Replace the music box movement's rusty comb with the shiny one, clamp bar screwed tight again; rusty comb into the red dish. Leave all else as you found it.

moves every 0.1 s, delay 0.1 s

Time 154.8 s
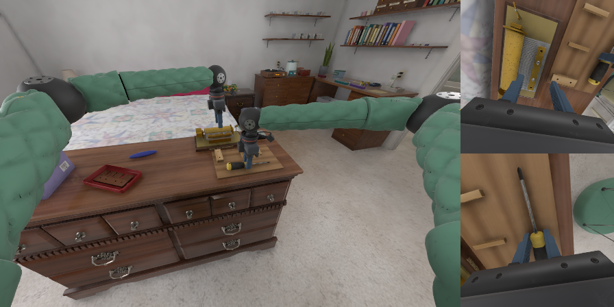C537 R519616381500600500522500402026e638542346 L486585426503600498530497405058e388533347 E494535

L501479487494483492500
R499495499 L501480487494483492500
R499485499 L502481488494483492500
R498472502500500503500 L502481488494483491500
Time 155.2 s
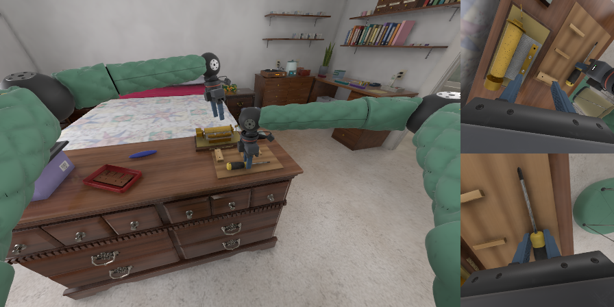C537 R519615381500600500522500402026e638542346 L487575421516598492551485416058e383531344 E494535

R496461507499501507500 L502481487494484492500
R495459513498502512500e510494492 L501481488495484492500e487499493
R493463516498502515500 L502481489495484492500e486499492
R493468517498502517500 L502480489494484492500e487499492
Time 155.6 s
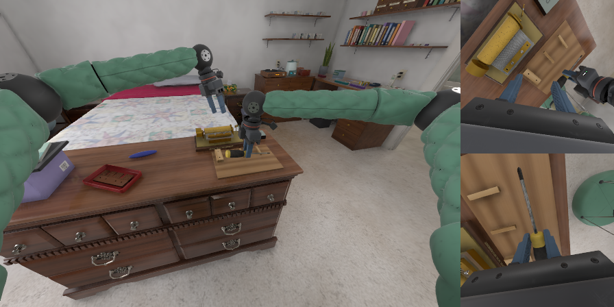C537 R518600385490599498520500402026e642539343 L488567417530595490568471433058e377531341 E494535

R492469518497502518500 L501480489494483491500e486500492
R493470518497503517500 L501480488494483492500e485500491
R492470517497503517500 L501480489494484492500e486500491
R492469518498503517500 L502480489495484492500
